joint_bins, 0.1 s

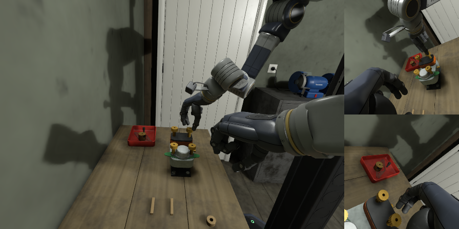R joints -15 26 -40 82 -20 -115 104, 428 -42 152, 0 0 -100, 49 -87 0, 32, tips 16 24 124, 24 71 125, 6 71 126, -10 40 64, -21 39 57. L joints 86 18 -58 101 71 -97 -70, 397 245 227, 15 -27 -95, -47 82 -31, 32, tips 15 -23 124, 24 -70 126, 7 -70 125, -10 -40 66, -21 -39 60. Torso joints 785. Base. Camera 534 518 430, -6 -92 -39, -100 4 6

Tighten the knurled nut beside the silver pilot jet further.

135 125 124 136 126 137 109 70 128 123 129 128 128 128 128 130 129 128 128 128 128 128 128 128 128 128 128 128 128 128 85 128 128 128 128 128 128 128 128 128 128 128 128 128 128 128 128 128 128 128
